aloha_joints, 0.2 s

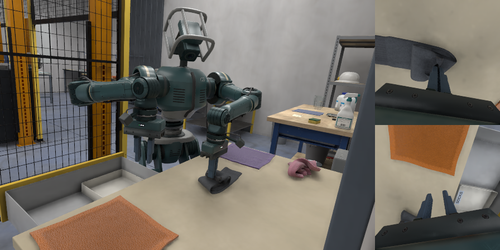R joints 83 59 -74 92 -94 100 -107, 486 -347 296, 1 0 -100, -66 -75 0, 26. L joints 88 -7 -98 60 -88 82 -88, 490 -91 207, 0 0 -100, 43 -90 0, 3. Torso joints 378. Base. Camera 1120 -565 568, -85 48 -24, 47 88 8
[1.537, -0.114, -1.714, 1.055, -1.534, 1.436, -1.529, 0.02, 1.442, 1.037, -1.285, 1.609, -1.635, 1.741, -1.869, 0.24, 0.378, 0.000, 0.000, 0.000]

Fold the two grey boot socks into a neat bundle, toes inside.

[1.516, -0.126, -1.726, 1.032, -1.545, 1.417, -1.538, 0.05, 1.440, 1.037, -1.283, 1.610, -1.636, 1.742, -1.808, 0.24, 0.378, 0.000, 0.000, 0.000]
